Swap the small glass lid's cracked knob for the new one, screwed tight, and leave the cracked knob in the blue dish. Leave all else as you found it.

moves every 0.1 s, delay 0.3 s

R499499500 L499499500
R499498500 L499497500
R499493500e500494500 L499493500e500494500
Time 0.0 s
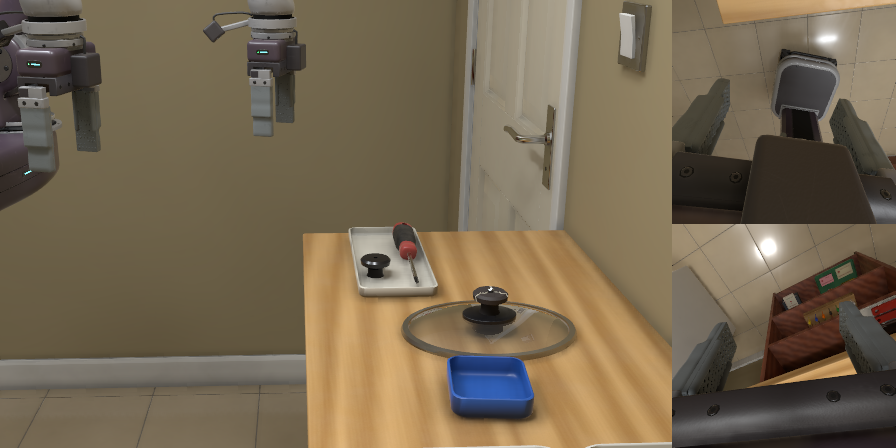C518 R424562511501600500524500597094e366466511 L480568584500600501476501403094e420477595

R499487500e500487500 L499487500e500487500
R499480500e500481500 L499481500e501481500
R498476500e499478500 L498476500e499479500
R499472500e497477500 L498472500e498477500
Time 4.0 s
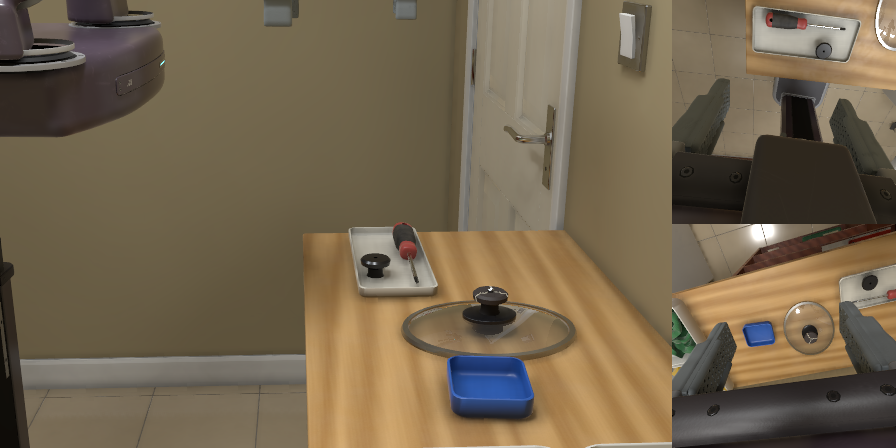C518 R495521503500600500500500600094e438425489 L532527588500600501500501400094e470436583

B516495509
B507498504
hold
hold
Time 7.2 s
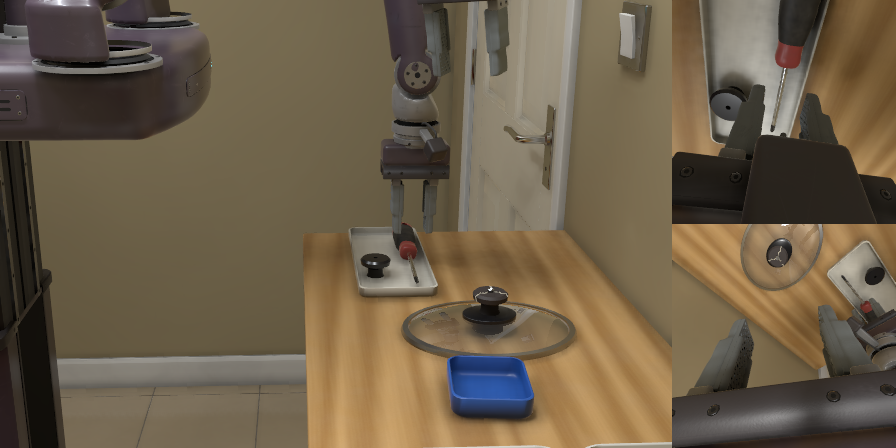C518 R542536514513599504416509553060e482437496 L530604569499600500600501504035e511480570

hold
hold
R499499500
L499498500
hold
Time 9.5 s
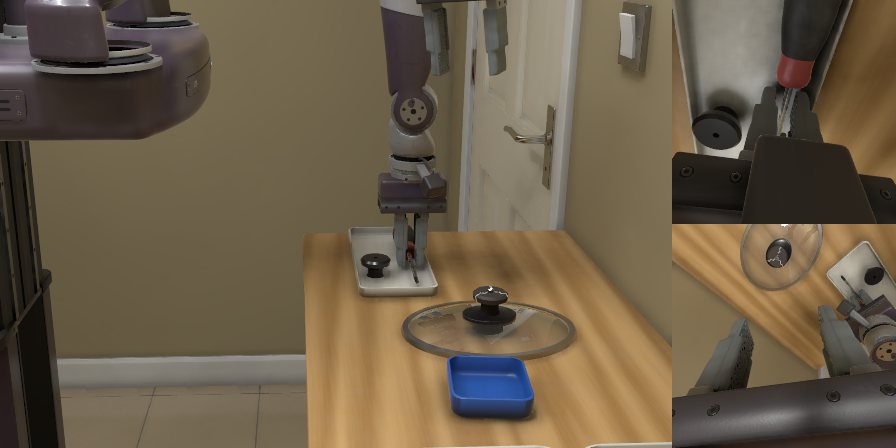C518 R542536514513599504416509553060e481437496 L530615567500600500600500505016e513490569

L499499500
hold
hold
hold
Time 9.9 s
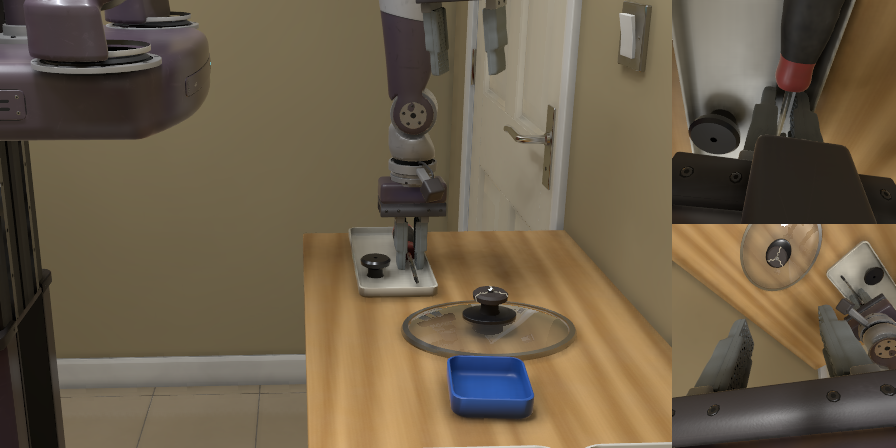C518 R542536514513599504416509553060e482437496 L530616567500600500600500505016e513491569

hold
hold
hold
L499498500500500500484
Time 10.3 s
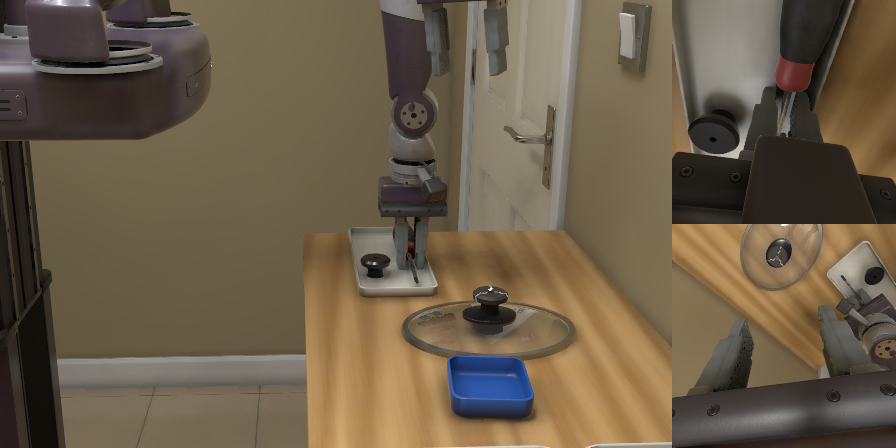C518 R542536514513599504416509553060e481437496 L530616567500600500600500505016e513491569

hold
hold
hold
hold
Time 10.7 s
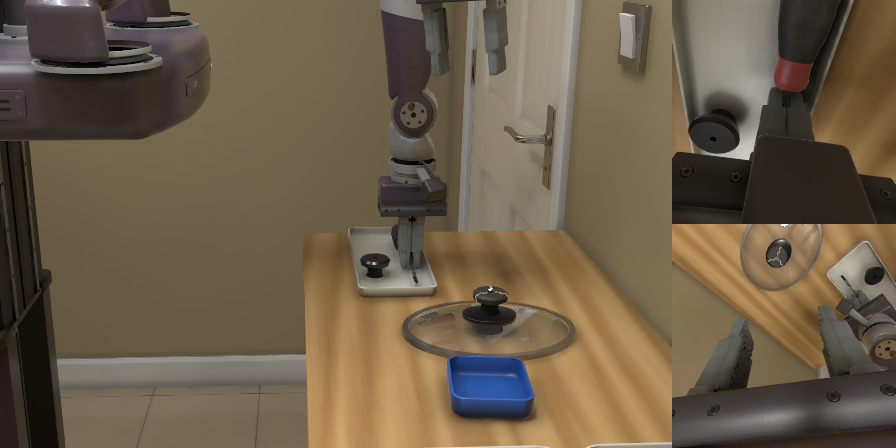C518 R542536514513599504416509553060e481437496 L530616567500600500600500505005e513491569

hold
Re500501500 Le505499499
hold
Re501502500 Le506499499
hold
L498491500
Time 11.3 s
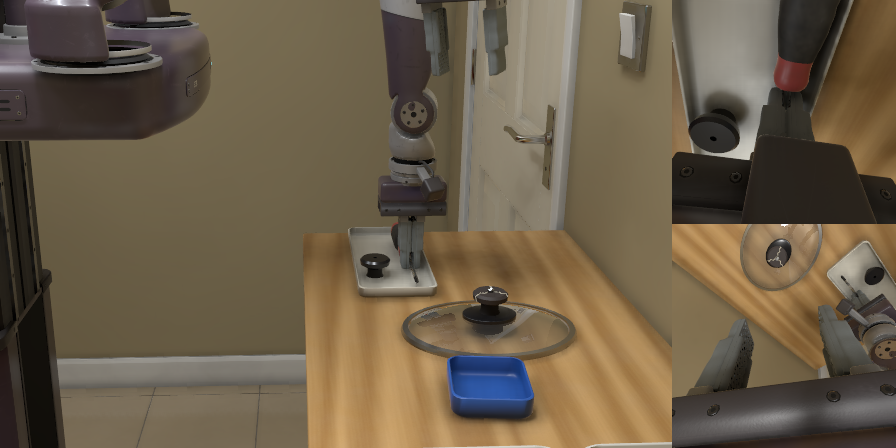C518 R542536514513599504416509553060e481437496 L530616567500600500600500505005e515491569

L499475500
L500460498500502499500
L501450495500506496500
L501454493500510494500
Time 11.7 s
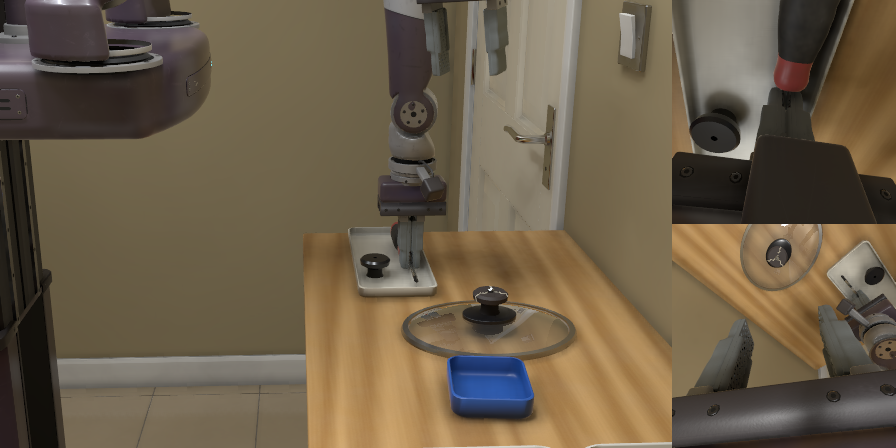C518 R542536514513599504416509553060e481437496 L530613567500600500600500505005e515486569

L501471491500511494500
L502487489499511493500
L503492490500510493500
L503492492500510493500
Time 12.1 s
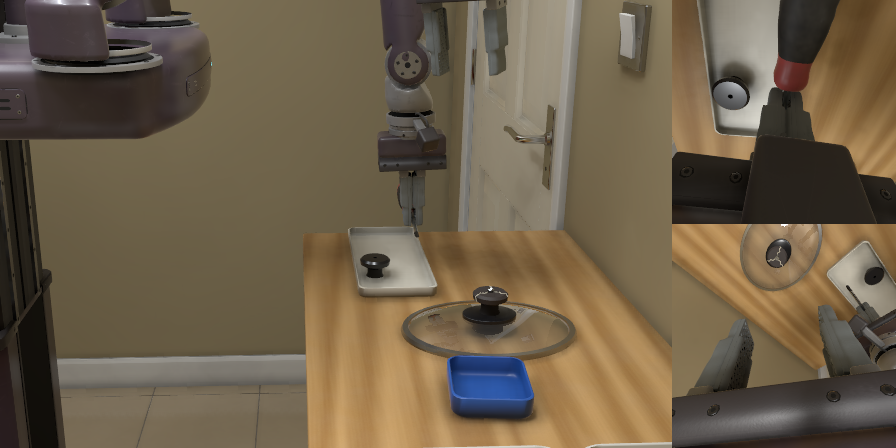C518 R542536514513599504416509553060e481437496 L531596565507600499600493495005e509470567

L502492491501511492500
L503492486502517487500
L506491480502524482500
L507490475503528480500
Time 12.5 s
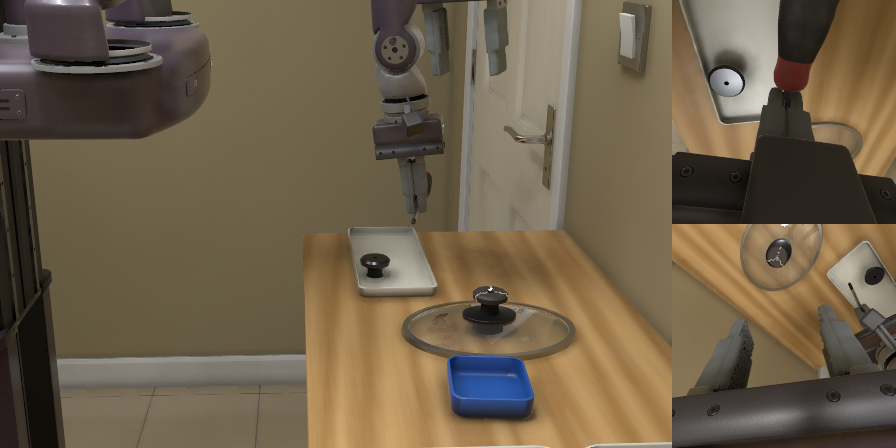C518 R542536514513599504416509553060e481437496 L532592561517599497597483480005e507467565

L507490474503527479500
L507490474504527478500
L506490474505527477500
L506490474506525476500
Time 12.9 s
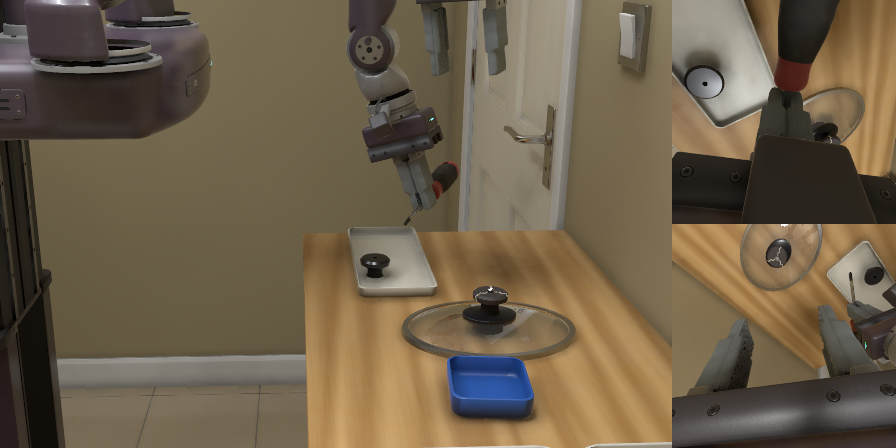C518 R542536514513599504416509553060e481437496 L534589554536593492581465453005e505467560

L506490474507524475500
L506489474508523474500
L505489473509522474500
L505488473509520473500
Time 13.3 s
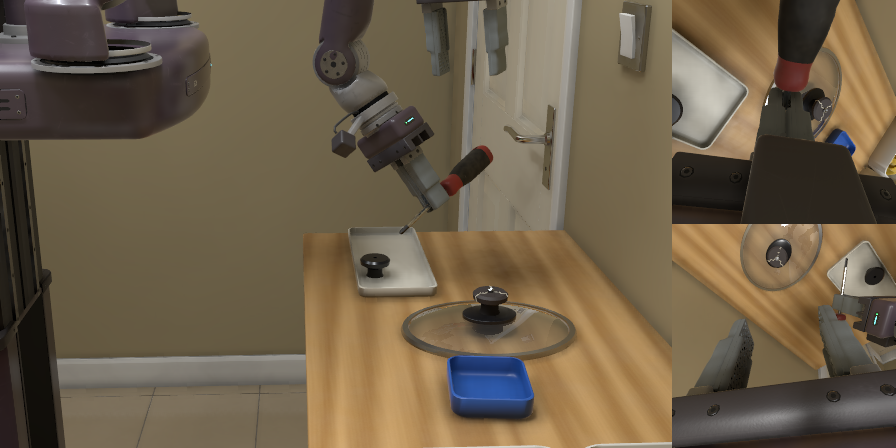C518 R542536514513599504416509553060e481437496 L538585543559578480542449425005e504471554

L505487473510519472500
L504487473510518471500
L503487472510516470500
L503486472510514468500
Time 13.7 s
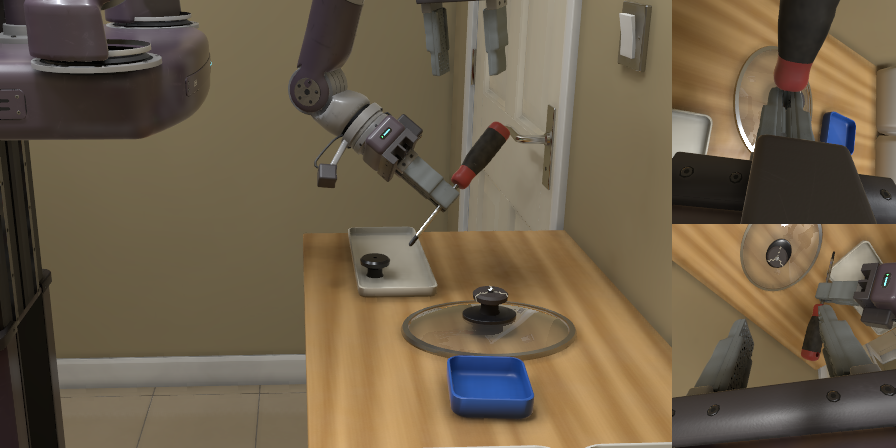C518 R542536514513599504416509553060e481437496 L541580530578552465491455411005e504483545

L503486473510512469500
L502488477509509473500
L501491483506506480500
L499495491503503489500
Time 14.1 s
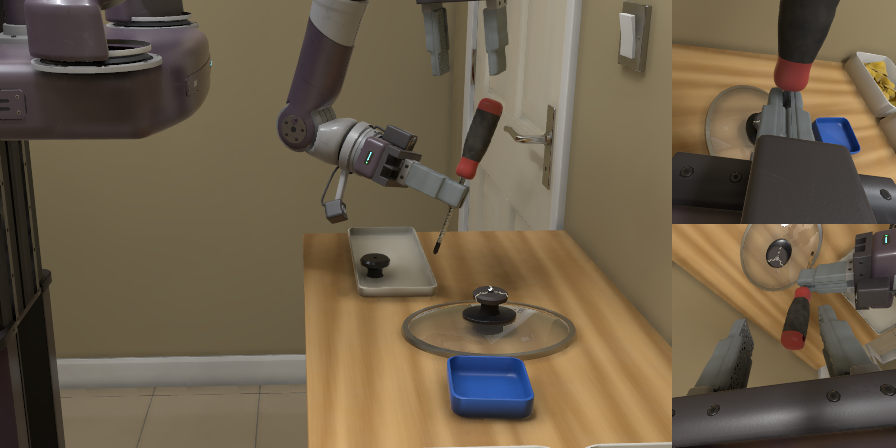C518 R542536514513599504416509553060e481437496 L543575518585522452456481412005e503496539

L499498497501501496500
L499499500500500499500
L499499501
hold
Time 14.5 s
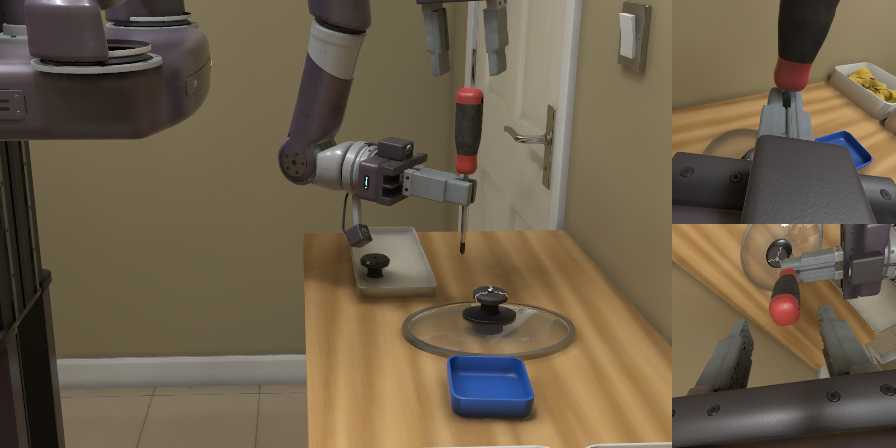C518 R542536514513599504416509553060e481437496 L543572512585505447447500415005e502502537

R499505500498500505500
R499512499497500511500
R500522499497500510500
R500531500498500506500
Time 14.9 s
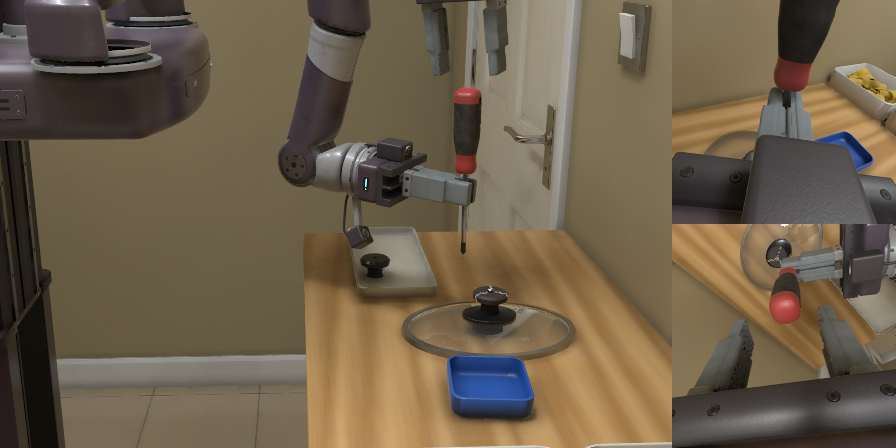C518 R542537514511599503416507553060e483438496 L543572512585505447447500415005e502502537

R498535500
R497535500
R498529500
R498523500500500500500
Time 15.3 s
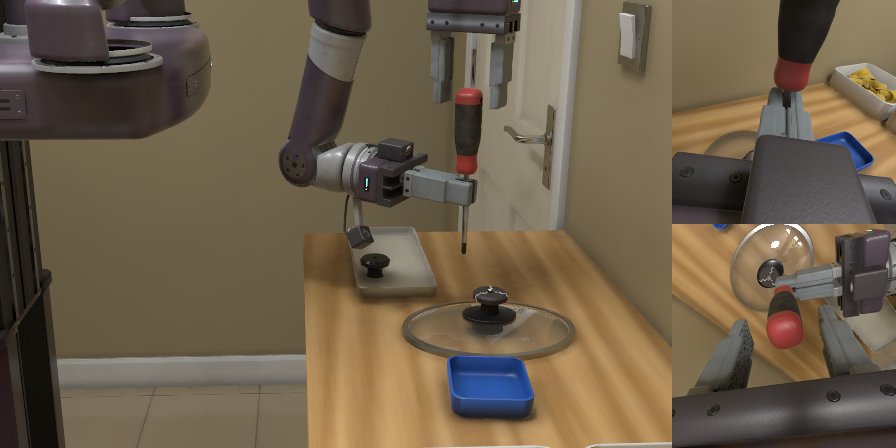C518 R542549513500600500415500553060e492446499 L544572512585505447447500415005e502502537

R499512501
R499504501
hold
hold
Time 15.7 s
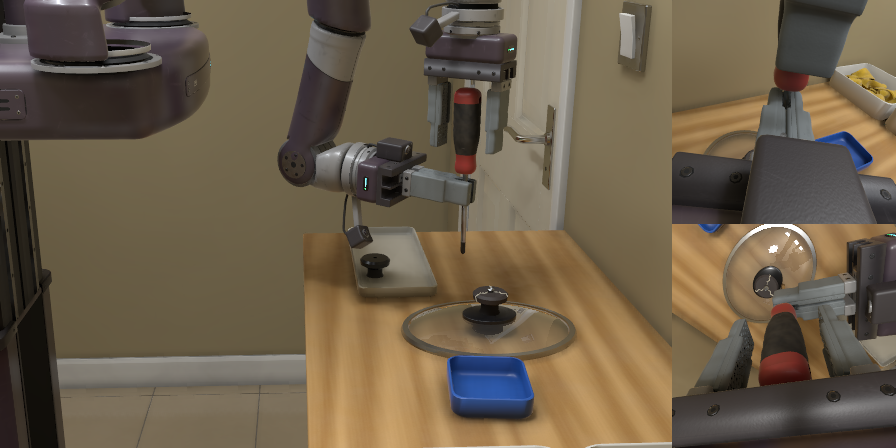C518 R542559513500600500415500553060e497451500 L543572512585505447447500415005e502502537

hold
R499499500500500500460
R499499500500500500460
R499499500500500500460
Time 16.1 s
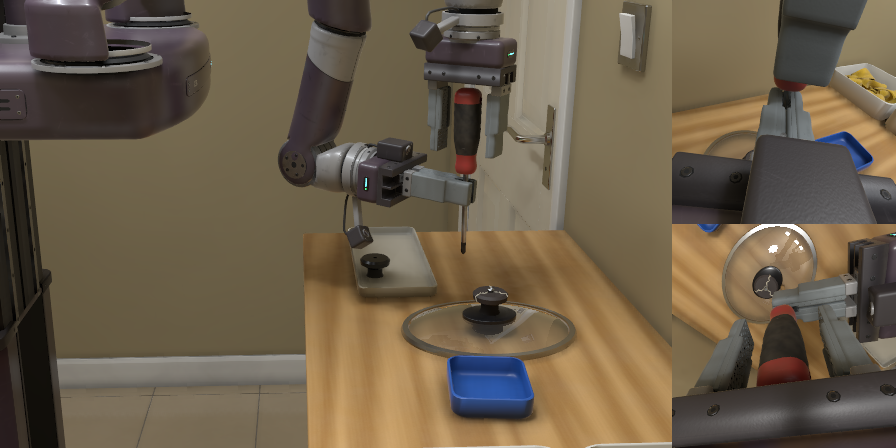C518 R542560513500600500415500553060e496451500 L543572512585505447447500415005e502502537

R499499501500500500469
hold
hold
hold
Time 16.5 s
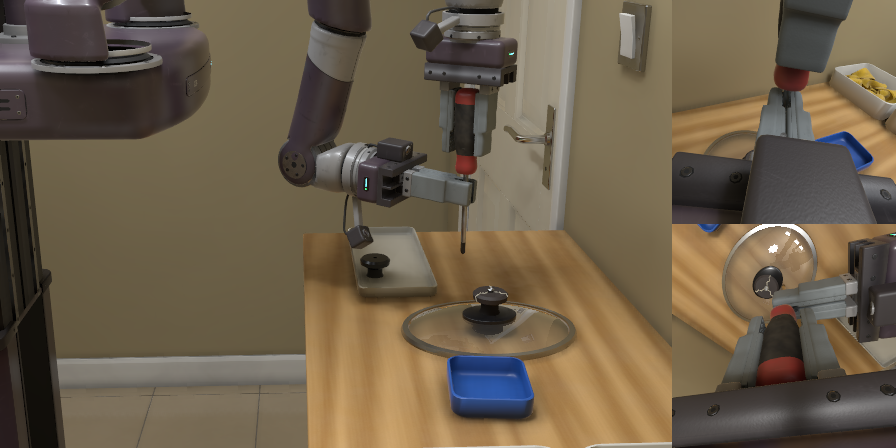C518 R542560513500600500415500553030e497451500 L543572512585505447447500415005e502502537

hold
hold
hold
R498499501
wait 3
L499499500500500500540
L499499500500500500540
L499499500500500500538
hold
hold
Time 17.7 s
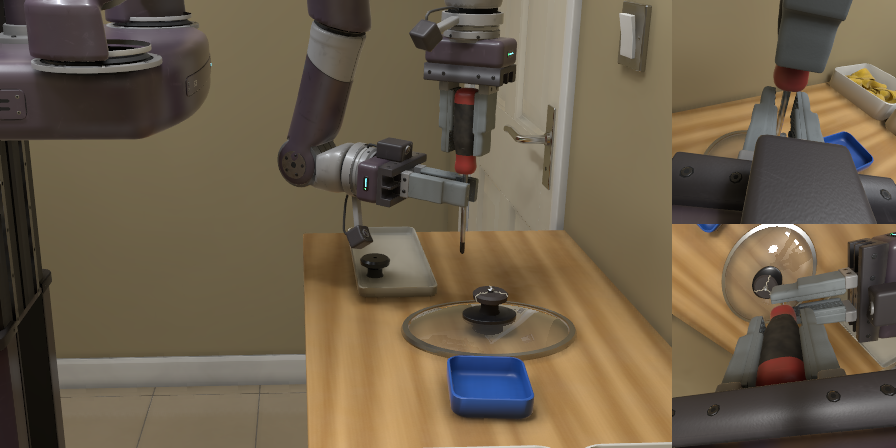C518 R542560513500600500415500553030e497451500 L543572512585505447447500415045e502502537

hold
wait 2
L494502504502500503500
L484508510507500511500
R499499500500505499500 L480516513511500518500
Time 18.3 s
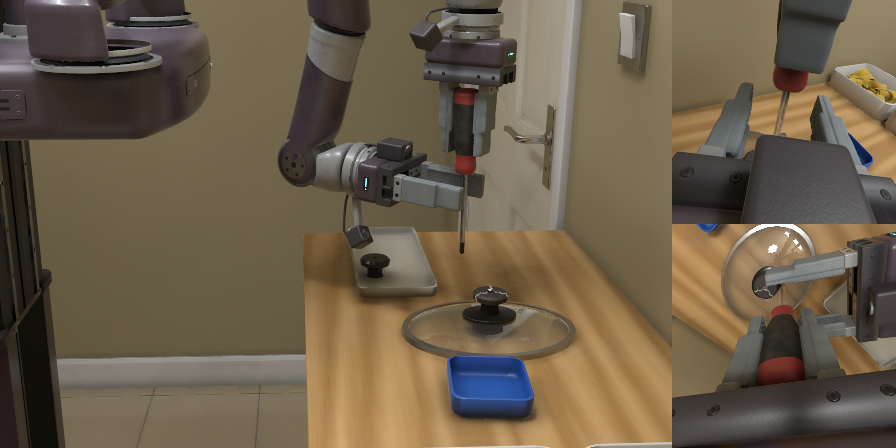C518 R542560513500600500415500553030e497451500 L543572512585505447447500415055e502502537

R500499500500515499500 L485525512514499522500
R502500500500529500500 L492533509515499525500
R504502500500543500500 L498537506515499526500
R505503500499553500500 L500539504515499526500
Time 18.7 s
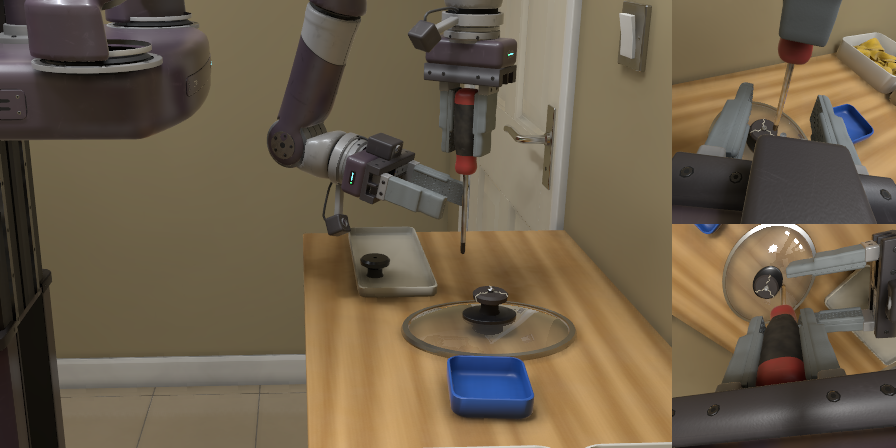C518 R542560513500600500421500561030e496451500 L537579516581531450448500415055e501494538

R505502499499557500500 L501538504515499526500
R504502499500558500500 L500537504515499525500
R504502499500559499500 L498536504514499524500
R505502500500560499500 L497533503511499519500
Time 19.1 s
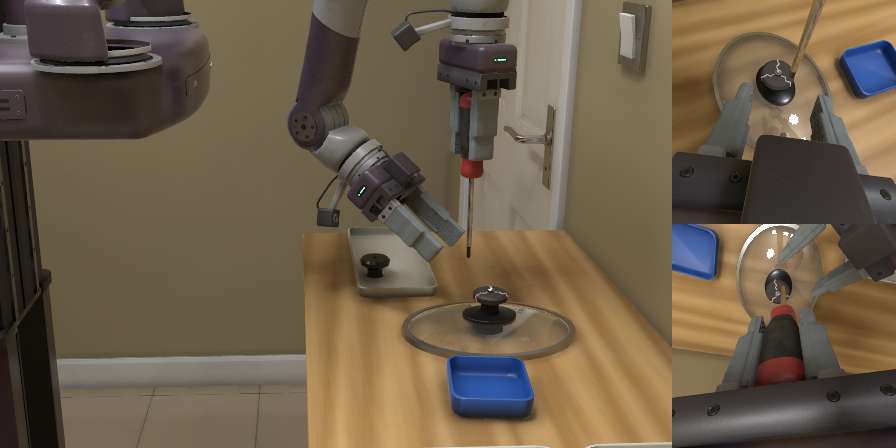C518 R544561513500600500480500598030e498453500 L538595518564567462449500414055e502488539

R505502500500559499500 L498526502506499510500
R504502500500559500500 L498518502502500504500
R504502500499560500500 L498508501
R505502500499560500500
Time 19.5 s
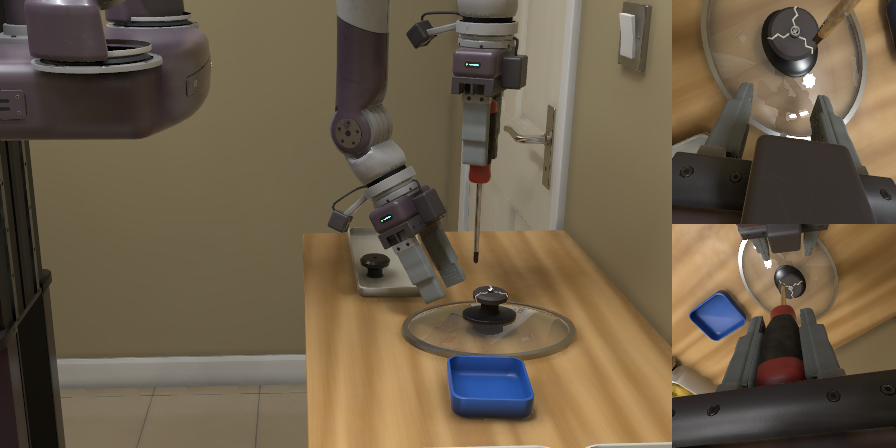C518 R547562513500600500561500579030e500455500 L538609519544586474450500413055e504491538

R505502500499559499500
R504502499500557499500
R504502499500553499500
R504502500500545499500
